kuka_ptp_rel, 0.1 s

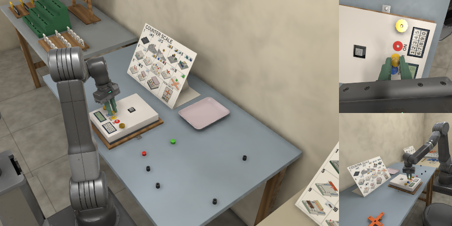R joints -63 31 87 -8 72 143, 343 352 94, 5 -21 -98, -97 -24 0, 17. Torso joints 382. Base. Camera -113 -708 1050, 45 61 -65, 80 -60 -1

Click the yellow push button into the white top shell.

GRIP(0.0)
